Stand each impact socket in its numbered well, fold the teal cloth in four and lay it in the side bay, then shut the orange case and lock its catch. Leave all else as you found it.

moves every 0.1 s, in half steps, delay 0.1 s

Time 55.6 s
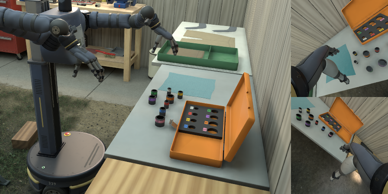C526 R449617544500600500599500486096t515488623i521606624m504606625r487607622l472604602e346562558 L532618642500600500401500514096t515512623i521394624m504394625r487393622l472396602e491596720

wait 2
Ri501500500r500489501l500498501
Ri502500500m501500500r500458494l502476507
Rm502500500r502436467l506446496
Rm502500500r503448447l507438468
Ri501500500r502476456l504462454
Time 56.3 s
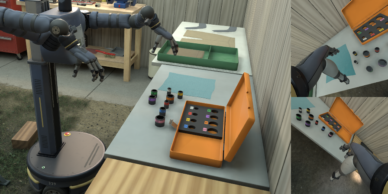C526 R449617544500600500599500486096t515488623i523605624m505606625r488564614l474578609e346562558 L532618642500600500401500514096t515512623i521394624m504394625r487393622l472396602e491596720

Rl502488462
Rl500500484
Rt500501500i500499500m500499500r500501495l501500494 Lt500499500i500501500m500501500r500501500
R505502511t500509501i500488501m500491500 L497500515t500491501i500509501m500509500r500509500l500507504
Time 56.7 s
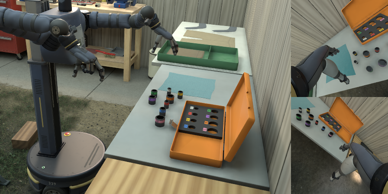C526 R449617544500600500599500486096t515488623i524605624m506606625r490540570l479539562e346562558 L532618642500600500401500514096t515512623i521394624m504394625r487393622l472396602e491596720

R513504523t500511501i500485501m500488500 L493502536t500489501i500513501m500512500r500512500l500509505
R520504538t500515501i500487500m500488500 L489504563t500485501i500514501m500512500r500512500l501509504
R527504547500502500500t500512500i500489500m500488500 L485506586500498500500t500487500i500512500m500512500r500512500l501510504
R531506554t500513500i500488500m500488500 L482506599t500498500i500501500m500501500r500507500l500505502
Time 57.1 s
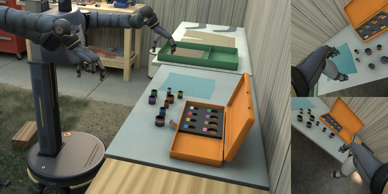C526 R451618549500600500599500486079t515499624i524591625m506595625r490540566l479539559e348560558 L530618649500600500401500514079t515501624i521407626m504405625r488405622l472404607e491598728

R535508559t500513500i500487500m500488500 L481506600t500489500i500506500m500504500r500507500l500507502e487514595
R536510561500502500500t500506500i500495500m500488500e547466495 L482506599t500496500i500503500m500504500r500503500e480510595
R535510562t500504500i500496500m500495500 L482506599m500505500r500503500l500503500e474512593
R537508563t500503500m500496500 L483506601499498502500t500499500m500501500
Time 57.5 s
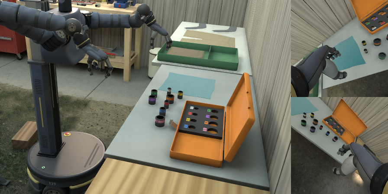C526 R459620561499600500599501484050t515514624i524577625m506580625r490540566l479539559e357555556 L526620671501600500401501514062t515490625i521415626m504411625r488414622l473413609e488602749

R537510563501502498500 L483506601t500488499i500506500m500503500
R537510563t500501500 L481506600502498501500t500501500i500501500m500502500
R536508561t500505499i500496499m500496499r500500499l500501499 L479506599i500499500
R535510562500502500500t500500499i500499500m500499500r500500499l500501500e573478499 L482506599
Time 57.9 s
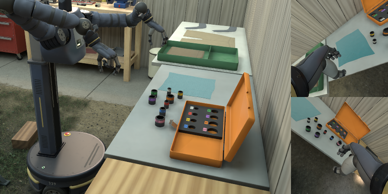C526 R467622576500600500599500483045t515516624i524576625m506577625r490540566l479539559e371547555 L522621694500600500401500512052t515484624i521419626m504415625r488415622l472413609e480605769

R537510563t500504500i500498500m500498500e578488495 L482506599
R537508563501502498500t500499501i500502501m500501501r500500501l500500501e579484505 L483506601500498500500
R538508562501502498500m500501500e580488506 L481506600
R537510563t500499500e584500501 L481506600
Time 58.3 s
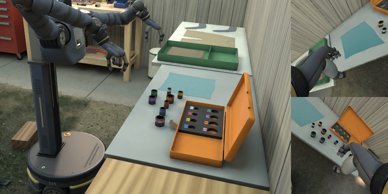C526 R475624590499600500598500482040t515519624i524574625m506575625r490540566l479540559e388543556 L518622716500600500401500512060t515490624i521416626m504415625r488415622l472413609e464606788

R535510562501502498500e584508501 L482506599
R536508561e584508508 L482506599500498500500
R536508561500502500500r500500499e585508514 L481506600
R535510562e583512517 L481506600
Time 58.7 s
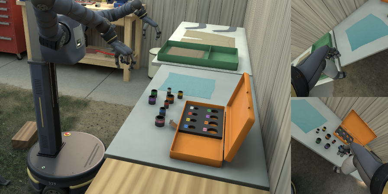C526 R483627603500600500598500481043t515518624i524575626m506576625r490540567l478539560e407543557 L514624738501600500401501511060t515491624i521416626m504415625r488415622l472413609e444603802

R535510562501502498500e579518519 L481506600500498500500
R533508556e572518519 L482506599
R528506548e562516520 L483504594
R524506540e551518517 L484504578
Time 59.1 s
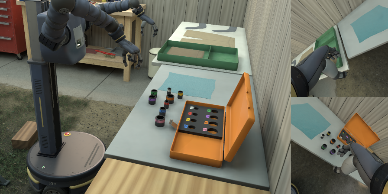C526 R491629617500600499598500479043t515518624i524575626m506576625r490540566l478539560e425546561 L510625760501600500400501510060t515491624i521416626m504415625r488415622l472413609e422596809

R518506534e543522512 L489504560500498500500
R512504522e527518506 L495502535
R507502507e511508502
Re503502499
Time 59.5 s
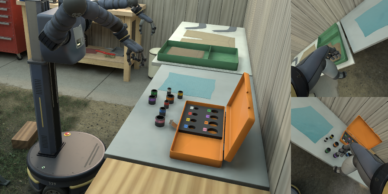C526 R495630625500600500598500479043t515518624i524575626m506576625r490540566l478539560e434550564 L507626774501600500400501509060t515491624i521416626m504415625r488415622l472413609e411592810

L498498499
hold
hold
B500500499
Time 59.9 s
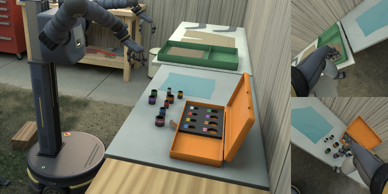C526 R496630625500600500598500479043t515518624i524575626m506576625r490540566l478539560e434550564 L507626774501600500400501509060t515491624i521416626m504415625r488415622l472413609e411591810

R498500499500502500500 B500500495
B500500486
B500500476
L502500497 B500500467
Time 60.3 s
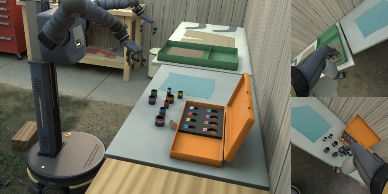C526 R494630622500600500597500476043t515518624i524575626m506576625r490540566l478539560e433550563 L510626771501600500401501512060t515491624i521416626m504415625r488415622l472413609e413591809

R499500497 B500500459
B500500451
L499498497 B500500444
B500500437
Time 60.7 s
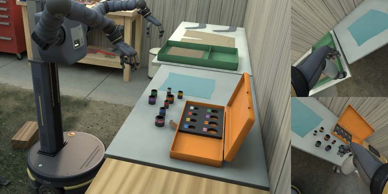C526 R486630607500600500593500463043t515518624i524575626m506576625r490540566l478539560e418550558 L522626752500600500403501525060t515491624i521416626m504415625r488415622l472413609e430592804

R499500497 B500500432
B500500428
R498500499 B500500425
L500500500 B500500422
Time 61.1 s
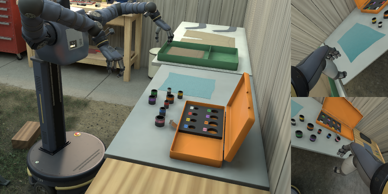C526 R469630586500600500583500444043t515518624i524575626m506576625r490540566l478539560e394550553 L535626721500600500411500545060t515491624i521416626m504415625r488415622l472413609e456592792

B500500421
B500500421
R494500506500500500500 B500500419
B499500422
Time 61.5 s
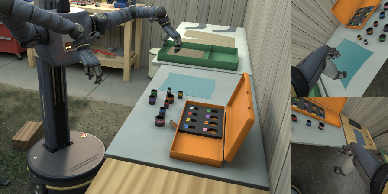C526 R447631567499600500567501426043t515518624i524576626m506576625r490540566l478539560e364550554 L544627681499600500424500565060t515491624i521416626m504415625r488415622l472413609e481591771

B499500424
B500501430
B501501437
L502502501502500501500 B502501444
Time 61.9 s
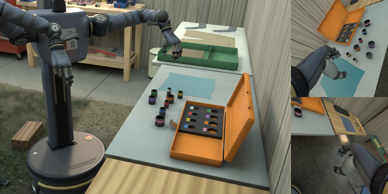C526 R420630557500600500548500413043t515518624i524576626m506576625r490540566l478539560e336550562 L540626646500600500441500581060t515491624i521416626m504415625r488415622l472413609e501592745

B501501449
B500501456
B499501464
R503500499 L503502502 B500501473
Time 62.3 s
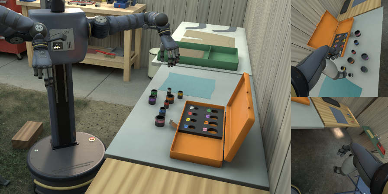C526 R402630553500600500535500406043t515518624i524576626m506576625r490540566l478539560e320550570 L534626623500600500454500589060t515491624i521416626m504415625r488415622l472413609e512592725

L502500504 B500501483
R503500502 B500501492
L501498503 B503501498
B511501500
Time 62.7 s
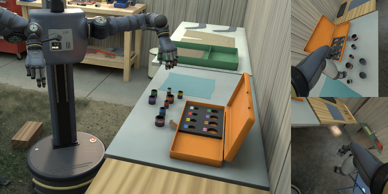C526 R396630552500600500531500405043t515518624i524576626m506576625r490540566l478539560e314550574 L531626617500600500458500591060t515491624i521416626m504415625r488415622l472413609e514592718

L501502498 B521501500
R502502494 B530500497
B539500493
B547500494
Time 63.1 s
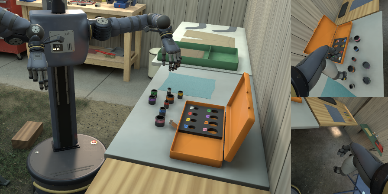C526 R402630543500600500532500405043t515518624i524576626m506576625r490540566l478539560e318550566 L536626609500600500457500590060t515491624i521416626m504415625r488415622l472413609e517592712

B553500496
B559500496
B563499495
B566499495
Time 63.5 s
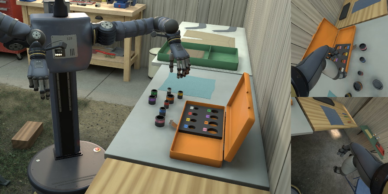C526 R411630520500600500531500405043t515518624i524576626m506576625r490540566l478539560e326550545 L545626586500600500457500590060t515491624i521416626m504415625r488415622l472413609e526592690

B567499497
B567499499
B565499500
B562499499
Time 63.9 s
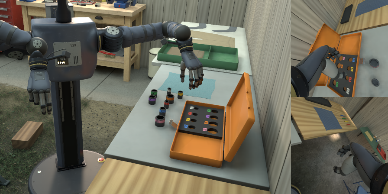C526 R419630495500600500531500405043t515518624i524576626m506576625r490540566l478539560e337550518 L554626560500600500458500591060t515491624i521416626m504415625r488415622l472413609e537592661

B558499500
B553500503
B545500503
B537500499
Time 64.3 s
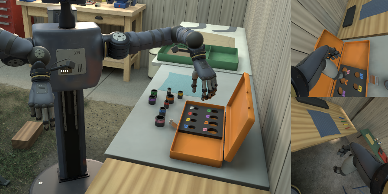C526 R430630468500600500531500405043t515518624i524576626m506576625r490540566l478539560e346550494 L565626533500600501458499591060t515491624i521416626m504415625r488415622l472413609e547592637

B529500498
B519500499
B509500499
B502500502
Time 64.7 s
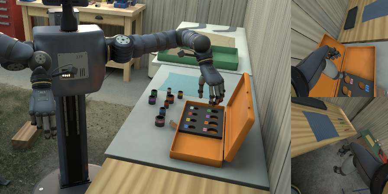C526 R434630457500600500530500405043t515518624i524576626m506576625r490540566l478539560e351550481 L569627522500600501458499591060t515491624i521416626m504415625r488415622l472413609e552592624

B499500508
B499500517
B500500525
R503502499 L503502499 B500500531
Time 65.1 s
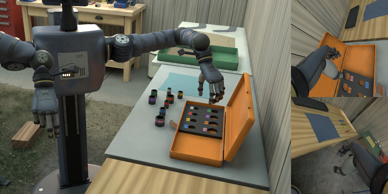C526 R436630459500600500532500405043t515518624i524576626m506576625r490540566l478539560e353550480 L570626526500600500456500590060t515491624i521416626m504415625r488415622l472413609e551592626

R502500501 B500500537
L499498504 B500500544
B500500550
B500500555
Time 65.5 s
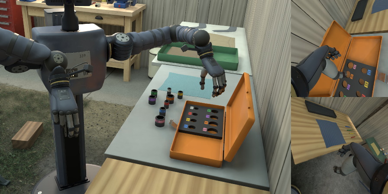C526 R450630461500600500543500410043t515518624i524576626m506576625r490540566l478539560e365550473 L575626543500600500446500584060t515491624i521416626m504415625r488415622l472413609e545591641

R503500499500498500500 B500500560
B500500565
B500500570
L501500503 B500500573
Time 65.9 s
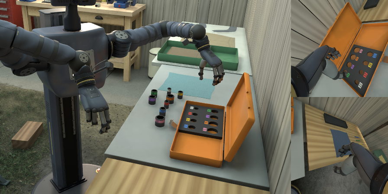C526 R475630470500600500561500421043t515518624i524576626m506576625r490540566l478539560e386550464 L580626577500600500430500571060t515491624i521416626m504415625r488415622l472413609e532591663

B500500577
B500500581
R496502502 L494500501 B500500583
B499500581
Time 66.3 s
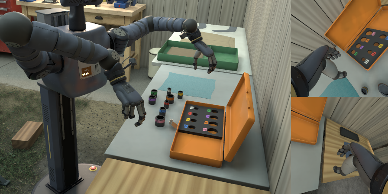C526 R502631485499600500578501438043t515518624i524576626m506576625r490540566l478539560e414550459 L579627614499600500415499553060t515491624i521416626m504415625r488415622l472413609e509591687

B499500581
B499500582
B500500582
B501500580
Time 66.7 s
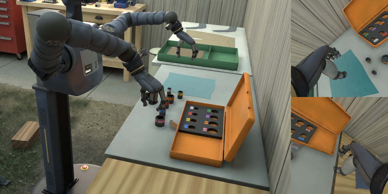C526 R519629510501600499591499460043t515518624i524576626m506576625r490540566l478539560e444550462 L561625654501600500404501529060t515491624i521416626m504415625r488415622l472413609e479591706

L505502496500498500500 B501500576
B500500574
R491494503 B499500571
B499500567
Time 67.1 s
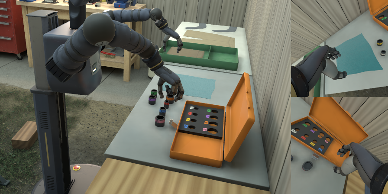C526 R534630535500600500598500482043t515518624i524576626m506576625r490540566l478539560e472550471 L541626684500600500400500505060t515491624i521416626m504415625r488415622l472413609e448591716

B500500561
L502500497 B500500556
B500500550
B500500544
